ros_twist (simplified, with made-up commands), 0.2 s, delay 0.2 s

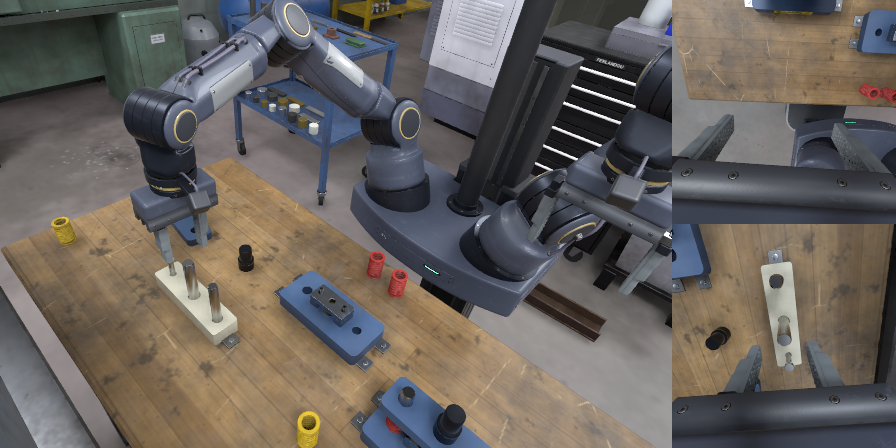R 605 -175 150, 1 1 -100, 100 0 1, 50. L 293 288 290, 0 0 -100, 0 -100 0, 110. Base. Camera 806 318 636, -58 -50 -64, -71 70 9

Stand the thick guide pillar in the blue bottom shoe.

right_twist: {linear: {x: 0.003, y: 0.006, z: -0.043}, angular: {x: 0.00, y: 0.00, z: 0.00}}
right_gripper: {position: 0.039}
left_twist: {linear: {x: 0.000, y: 0.000, z: 0.000}, angular: {x: 0.00, y: 0.00, z: 0.00}}
left_gripper: {position: 0.110}
cmd_vel: {linear: {x: 0.000, y: 0.000}, angular: {z: 0.00}}
